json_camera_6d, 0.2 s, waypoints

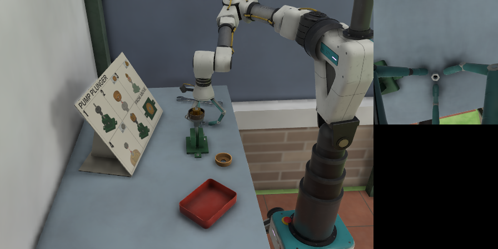R 67 15 1475, 2 83 55, 72 -40 57, 40, tips 0 -26 167, 23 14 168, -23 13 168. Camera 1625, -3 -83 -55
{"arm": {"position": [0.067, 0.015, 1.475], "rotation": [-0.697, -0.383, 0.606, 0.717, -0.397, 0.573], "gripper": 0.040, "thumb": [0.000, -0.026, 0.167], "index": [0.023, 0.014, 0.168], "middle": [-0.023, 0.013, 0.168]}}

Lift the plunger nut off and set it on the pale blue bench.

{"arm": {"position": [0.067, 0.014, 1.475], "rotation": [-0.697, -0.383, 0.606, 0.717, -0.397, 0.573], "gripper": 0.043, "thumb": [0.000, -0.029, 0.167], "index": [0.024, 0.014, 0.168], "middle": [-0.024, 0.014, 0.168]}}
